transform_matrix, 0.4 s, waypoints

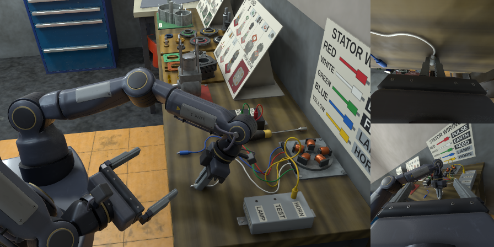R 339 -228 251, 86 51 -7, 44 -80 -40, 110. L 492 -72 17, -48 13 -87, -26 -97 0, 12. Camera 280 -736 737, 21 78 -58, 96 -29 -4
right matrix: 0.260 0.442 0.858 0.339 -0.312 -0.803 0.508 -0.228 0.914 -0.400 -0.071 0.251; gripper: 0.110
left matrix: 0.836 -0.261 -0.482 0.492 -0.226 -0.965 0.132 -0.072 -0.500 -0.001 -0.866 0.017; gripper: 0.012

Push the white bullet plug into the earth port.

right matrix: 0.259 0.443 0.859 0.339 -0.311 -0.803 0.508 -0.227 0.914 -0.399 -0.070 0.251
left matrix: 0.905 -0.253 -0.343 0.498 -0.231 -0.967 0.105 -0.061 -0.358 -0.015 -0.933 0.055; gripper: 0.000
